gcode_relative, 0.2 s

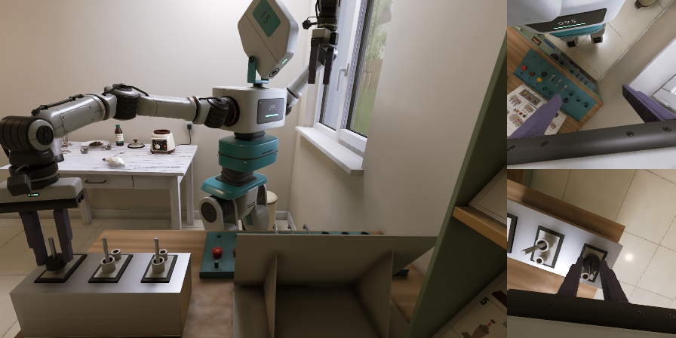R 134 -799 168, 0 0 -100, -61 -79 0, 34. L 320 40 546, 0 0 -100, 0 100 0, 128. Base. Camera 720 -933 539, -54 78 -33, 81 59 5

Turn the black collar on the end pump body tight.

T1 G91 G1 X0.0 Y0.0 Z0.0 A0.0 B0.0 C-0.2 S45.4
